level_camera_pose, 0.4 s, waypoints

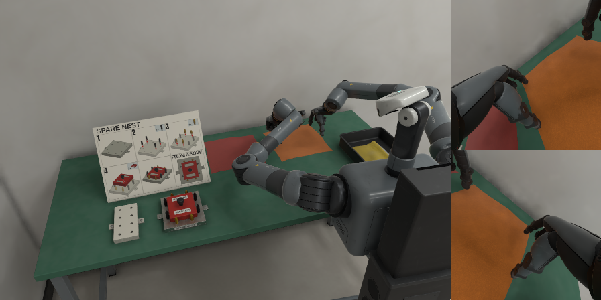R 386 902 1433, 0 100 0, -25 0 97, 58, tips 17 -4 124, 28 97 125, 6 44 75, -13 40 66. L 189 901 1385, 0 100 -1, 26 -1 -97, 58, tips 16 4 124, 28 -96 125, 6 -44 75, -13 -40 67. Base. Camera 1778, -3 58 82, 100 6 0
R597726608500600500475500597058t500500500i500500500m500500500r500500500 L547725596500600499526499403058t500500500i500500500m500500500r500500500 B500500500

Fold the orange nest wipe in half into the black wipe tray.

R597733608500600501476500597058t500499500 L547733597500600499525499403058m500501500
